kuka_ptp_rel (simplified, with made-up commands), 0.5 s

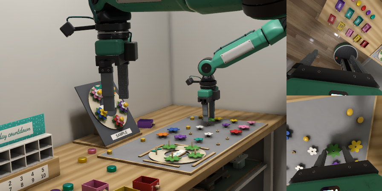R joints -17 50 -5 80 52 -63 16, 333 -599 43, -1 -1 -100, -34 -94 1, 53. L joints 30 63 -44 116 64 -91 43, 467 362 310, 0 0 -100, 0 -100 0, 110. Torso joints 945. Base. Camera 236 1246 483, 19 -96 -18, -98 -19 -4

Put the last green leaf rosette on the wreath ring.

R: PTP_REL {A1 2.01, A2 -2.01, A3 -2.56, A4 9.38, A5 -5.63, A6 -5.79, A7 10.29}
R: GRIP(49.1)
L: PTP_REL {A1 0.05, A2 -0.06, A3 -0.01, A4 -0.10, A5 0.00, A6 -0.03, A7 -0.06}
